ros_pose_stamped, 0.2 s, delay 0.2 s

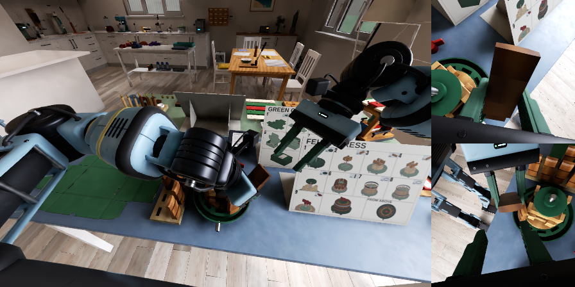R 423 -130 341, -33 48 -81, 82 57 1, 45. L 392 -53 254, 30 -50 -81, -85 -52 1, 39. Base. Camera 184 10 587, 73 9 -67, 12 -99 0
right_pose: {position: {x: 0.4234, y: -0.1299, z: 0.3412}, orientation: {x: -0.440, y: -0.844, z: -0.146, w: 0.270}}
right_gripper: {position: 0.0453}
left_pose: {position: {x: 0.3921, y: -0.0528, z: 0.2543}, orientation: {x: 0.830, y: -0.466, z: 0.267, w: 0.153}}
left_gripper: {position: 0.0391}
base: {forward: 0.0000, left: 0.0000, turn_left: 0.000}

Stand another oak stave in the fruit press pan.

right_pose: {position: {x: 0.4232, y: -0.1298, z: 0.3415}, orientation: {x: -0.441, y: -0.844, z: -0.147, w: 0.269}}
left_pose: {position: {x: 0.3924, y: -0.0790, z: 0.2622}, orientation: {x: 0.841, y: -0.444, z: 0.271, w: 0.146}}
left_gripper: {position: 0.0258}
